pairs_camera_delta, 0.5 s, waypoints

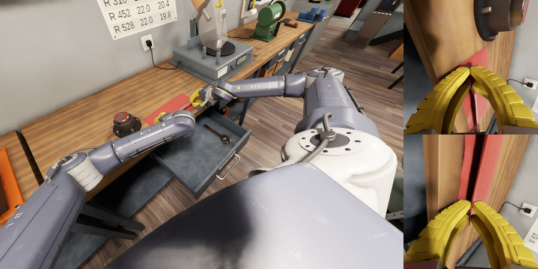R -46 -191 848, -63 2 77, -50 -77 -40, 1. L -207 -48 736, -59 -4 81, -46 -81 -37, 0. Camera 1477, 0 -61 -79

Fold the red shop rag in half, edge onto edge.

R: position x=+1 y=+0 z=+0 rotation rx=+0.0 ry=+0.1 rz=+0.0 grip=+1 | L: position x=+6 y=+5 z=-4 rotation rx=-0.1 ry=+0.0 rz=+0.0 grip=+1
